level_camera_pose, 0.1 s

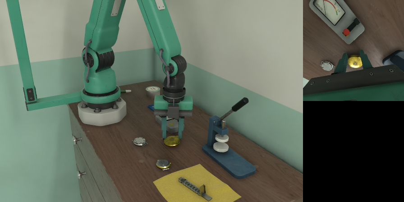R 63 444 755, -1 100 0, 100 1 -6, 37. Camera 465, 0 40 92, 100 0 0
R516611439499600500600501494037

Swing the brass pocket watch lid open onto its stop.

R515613439509599494599491495035
